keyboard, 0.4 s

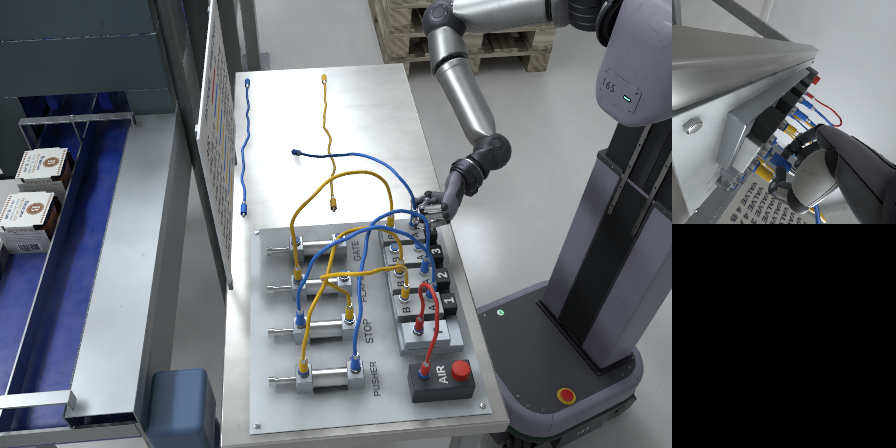R 129 819 790, -95 30 -5, 5 0 -100, 1, tips 12 29 89, 15 48 92, 5 37 53, -8 37 47. Base. Camera 893, -1 73 69, 100 1 0

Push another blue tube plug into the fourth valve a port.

> r3 s2 z3 thumb -2 -15 6 index -3 15 8
